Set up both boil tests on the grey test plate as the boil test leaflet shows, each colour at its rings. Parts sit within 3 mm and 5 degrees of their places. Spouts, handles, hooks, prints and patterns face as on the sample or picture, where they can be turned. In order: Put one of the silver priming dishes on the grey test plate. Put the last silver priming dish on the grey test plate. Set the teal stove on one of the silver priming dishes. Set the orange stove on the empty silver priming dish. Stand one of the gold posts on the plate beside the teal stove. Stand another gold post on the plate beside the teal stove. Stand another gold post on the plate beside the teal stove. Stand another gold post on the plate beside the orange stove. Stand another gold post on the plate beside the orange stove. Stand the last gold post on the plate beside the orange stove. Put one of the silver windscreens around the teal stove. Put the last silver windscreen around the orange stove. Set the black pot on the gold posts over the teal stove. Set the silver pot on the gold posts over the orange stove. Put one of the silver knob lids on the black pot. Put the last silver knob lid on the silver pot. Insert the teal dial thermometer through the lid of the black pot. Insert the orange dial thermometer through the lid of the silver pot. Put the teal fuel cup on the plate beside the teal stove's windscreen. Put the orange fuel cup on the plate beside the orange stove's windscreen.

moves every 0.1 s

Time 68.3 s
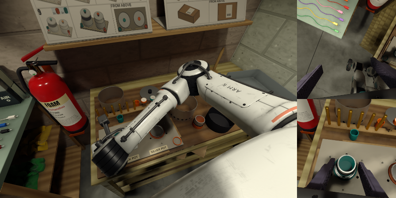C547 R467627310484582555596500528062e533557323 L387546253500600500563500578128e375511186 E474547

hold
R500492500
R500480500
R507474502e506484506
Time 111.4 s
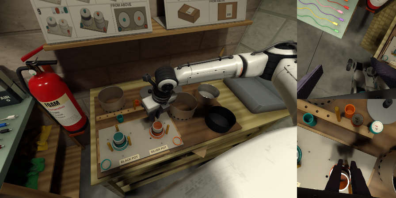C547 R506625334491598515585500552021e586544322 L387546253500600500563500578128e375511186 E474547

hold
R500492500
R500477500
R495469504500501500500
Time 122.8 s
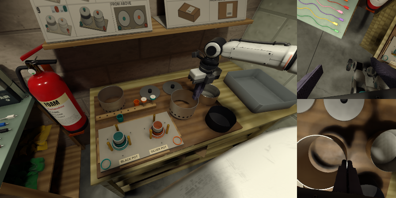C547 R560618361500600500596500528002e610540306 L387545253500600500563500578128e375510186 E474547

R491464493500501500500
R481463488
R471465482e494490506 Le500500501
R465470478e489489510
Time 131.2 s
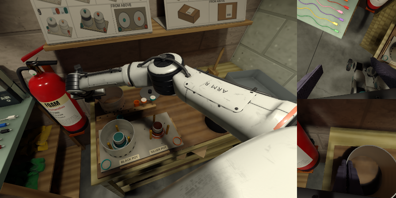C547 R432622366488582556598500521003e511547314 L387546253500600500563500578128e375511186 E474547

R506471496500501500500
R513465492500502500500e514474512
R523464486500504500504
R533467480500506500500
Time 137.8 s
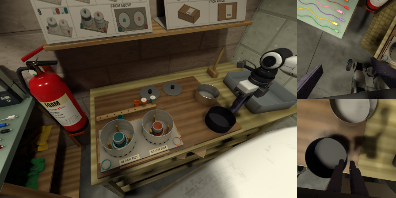C547 R603620342500600500594500533016e630545272 L387546253500600500563500578128e375511186 E474547

R500503500
R500510500
R500518500
R500525501
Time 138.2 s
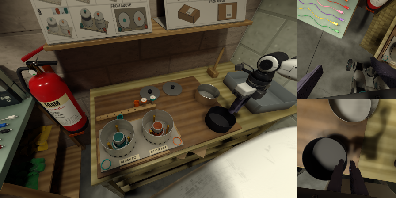C547 R603625342500600500594500533016e629544273 L387546253500600500563500578128e375511186 E474547

R500523501
R500515500
R500507500
hold
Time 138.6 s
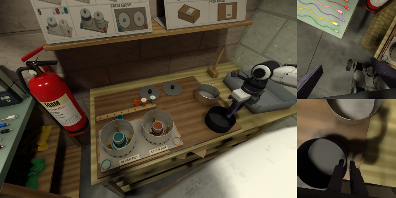C547 R603632342500600500594500533016e629543275 L387546253500600500563500578128e375511186 E474547

hold
R500500500500500500494
hold
hold
hold
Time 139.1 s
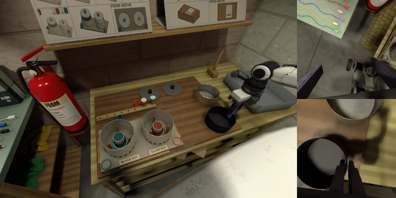C547 R603632342500600500594500533010e629543275 L387546253500600500563500578128e375511186 E474547

R500500500500500500497
hold
R500500500500500500497
hold
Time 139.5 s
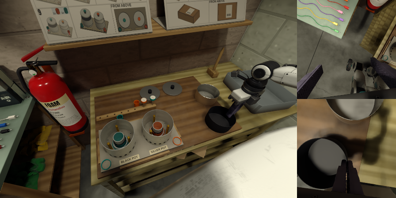C547 R603632342500600500594500533003e629543275 L387546253500600500563500578128e375511186 E474547

R500499500
R500491500
R498481500
R490472498500500500504
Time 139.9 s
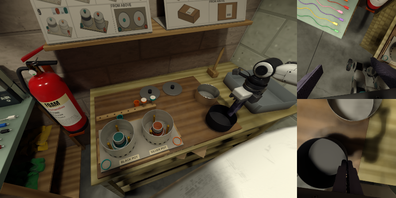C547 R602628342500600500594500533003e629543274 L387546253500600500563500578128e375511186 E474547

R480466495500500500500e500505498
R468467492
R458470490
R453474489
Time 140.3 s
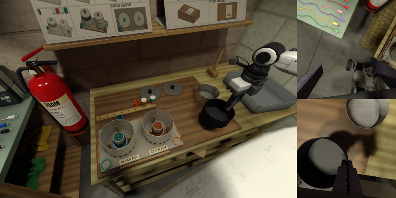C547 R589613339501600501594499533003e629544275 L387546253500600500563500578128e375511186 E474547

R451478489
R449481488
R449483488
R448485488
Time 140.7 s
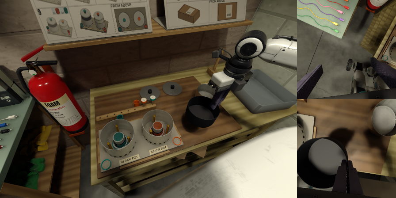C547 R567604334501600501594499533003e624538286 L387546253500600500563500578128e375511186 E474547

R447487488
R447487488e475480535
R448488487e470477535
R447490488e467478534
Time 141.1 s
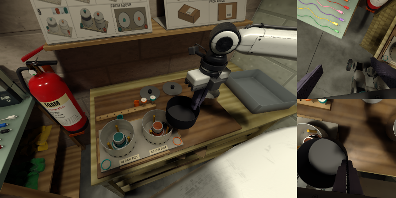C547 R543599328501600500594499533003e613529302 L387546253500600500563500578128e375511186 E474547

R447491488e461479533
R447492488e458479530
R446493488
R446495488
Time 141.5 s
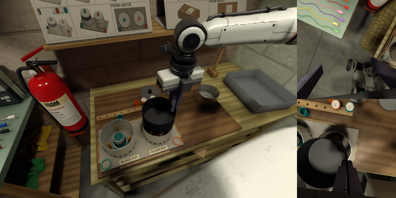C547 R519595323501600500594499533003e593520317 L387546253500600500563500578128e375511186 E474547

R446498488
R446501488e446489516
R447504488
R450509489
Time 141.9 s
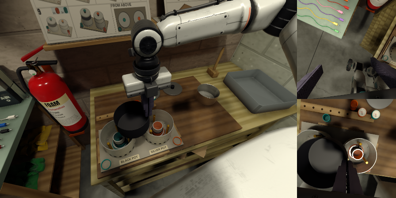C547 R496595317501600500594499533003e569515324 L387546253500600500563500578128e375511186 E474547

R456514490
R471518494
R485518498
R495511500
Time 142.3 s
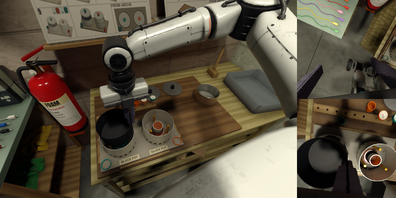C547 R482602314501600500594499533003e554518327 L387546253500600500563500578128e375511186 E474547

R499504500
hold
hold
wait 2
R501499501
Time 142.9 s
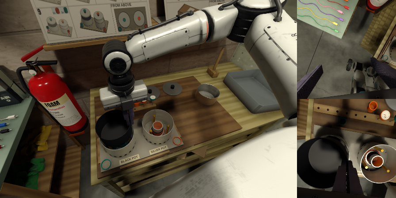C547 R481603314500600500594500533003e553519327 L387546253500600500563500578128e375511186 E474547

R501498501
hold
hold
hold
R500504500
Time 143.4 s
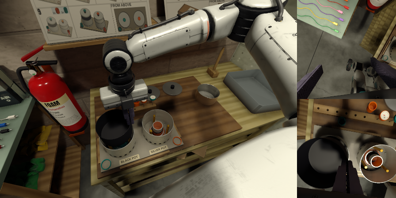C547 R482603314500600500594500533003e554519327 L387546253500600500563500578128e375511186 E474547

R500508499e498500500
R500508499500500501500
R500506500
R500508500
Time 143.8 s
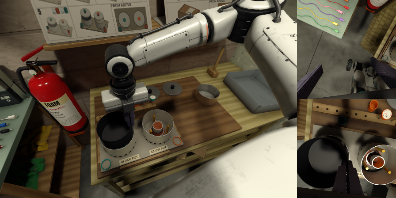C547 R482606314500600500594500533003e554520327 L387546253500600500563500578128e375511186 E474547

R500510500
R500508500
R500505500
hold
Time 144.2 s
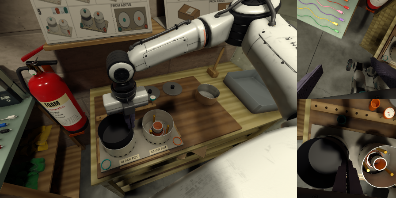C547 R482610314499600500594501533003e553521327 L387546253500600500563500578128e375511186 E474547

hold
hold
R500501500500500499513
hold
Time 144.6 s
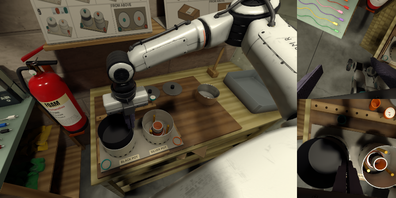C547 R482610314499600500594501533003e553522327 L387546253500600500563500578128e375511186 E474547

hold
hold
hold
hold
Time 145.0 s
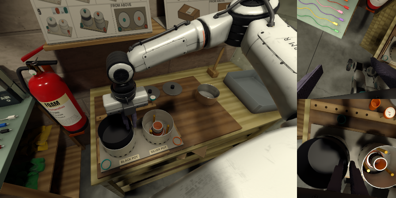C547 R482610314500600500594500533016e553522327 L387546253500600500563500578128e375511186 E474547

R500490500
R500474500
R506471504
R518482512
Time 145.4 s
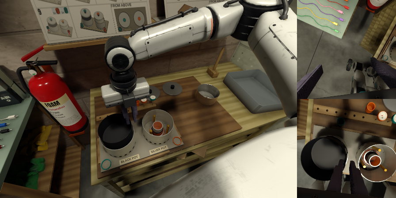C547 R484601316500600500594500533016e556518327 L387546253500600500563500578128e375511186 E474547

R529493520e533498498
R537499526e538500496
R540502528
R541504529
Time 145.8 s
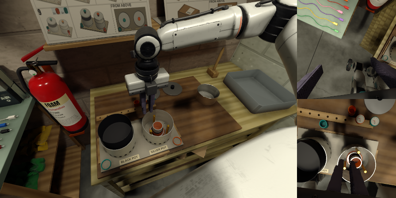C547 R500600327499600500594501533016e572519325 L387546253500600500563500578128e375511186 E474547

R542506529
R542507528
R541507528e531506488
R541507529
